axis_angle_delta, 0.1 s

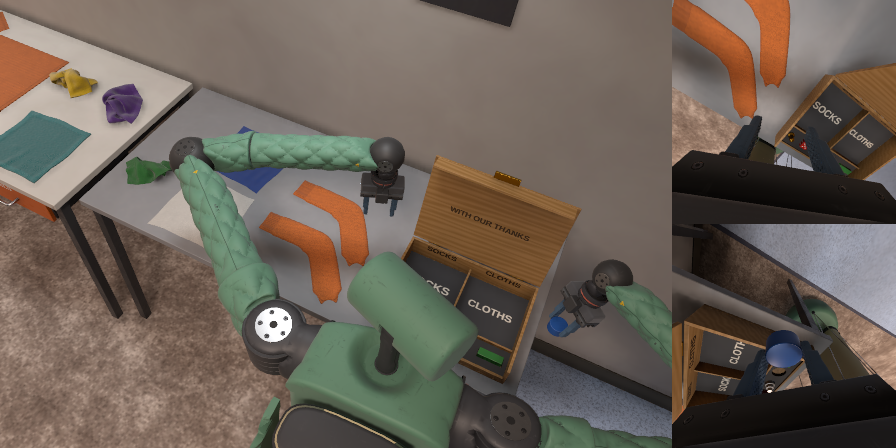R 533 -349 952, -19 24 -95, -79 -62 0, 46. L 579 198 1081, 0 0 -100, 34 -94 0, 60. Base. Camera -404 -72 2258, 58 23 -78, 42 -91 4

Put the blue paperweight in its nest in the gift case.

right position: -2.1 4.2 -0.5; rotation: 0.02 0.03 1.00 2.0; gripper: 4.0
left position: 0.0 0.0 0.0
base: 0.0 0.0 0.0
